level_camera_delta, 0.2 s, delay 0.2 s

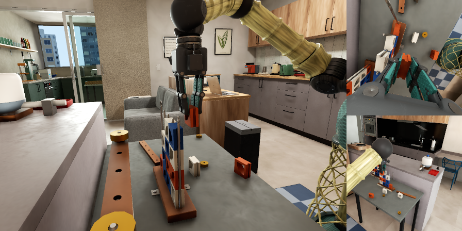R 42 104 512, 1 100 -2, 97 -1 26, 22. Base. Camera 350, -1 24 97, 100 3 0

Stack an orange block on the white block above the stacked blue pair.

R439458516502502501491 B500500500
